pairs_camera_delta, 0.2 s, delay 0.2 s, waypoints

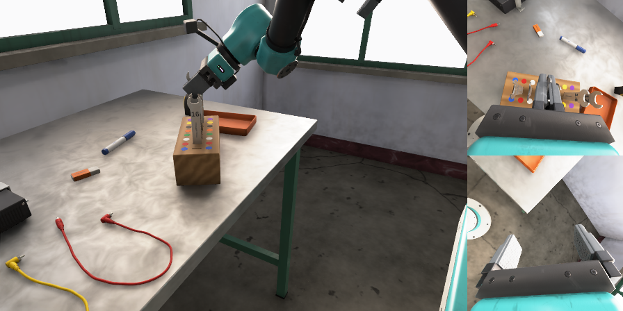R 338 -433 894, -49 70 52, -40 -71 57, 94. L -93 -149 707, -75 60 28, -5 -47 88, 2. Camera 393, -2 -88 -47

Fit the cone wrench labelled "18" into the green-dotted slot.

R: position x=+0 y=+0 z=+0 | L: position x=+0 y=+34 z=+18 rotation rx=+0.0 ry=-0.2 rz=+0.5 grip=-1
